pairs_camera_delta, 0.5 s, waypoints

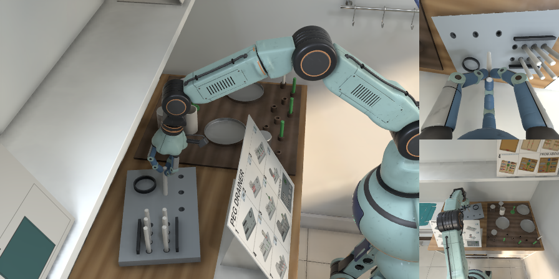R -124 83 1448, -16 74 65, -48 51 -71, 6, tips 0 -10 145, 9 5 145, -11 6 145. Base. Camera 1148, -2 -77 -64

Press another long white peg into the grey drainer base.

position x=-41 y=+69 z=-58 rotation rx=-0.8 ry=-4.2 rz=-6.3 grip=-6 thumb thumb_x=-1 thumb_y=+13 thumb_z=-7 index index_x=-19 index_y=-8 index_z=-12 middle middle_x=+22 middle_y=-12 middle_z=-15 | base forward=+0 left=+0 turn_left=+0.0
